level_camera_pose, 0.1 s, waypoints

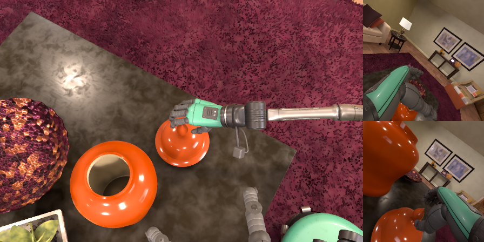R 4 1028 409, -44 89 8, -88 -45 16, 52, tips 15 14 124, 21 81 125, 4 80 125, -12 81 122, -27 83 109. L 24 440 66, -37 30 88, 92 -1 39, 96, tips 15 12 123, 21 -106 124, 4 -106 125, -13 -107 122, -28 -104 102. Camera 1632, 0 92 39, 100 0 0
R501757352456589508412455516052t500500500i500500500m500500500r500500500l500500500 L506610267463530588592499539096t500500500i500500500m500500500r500500500l500500500

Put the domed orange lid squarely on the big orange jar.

R501760352455589508413454517052i500500499
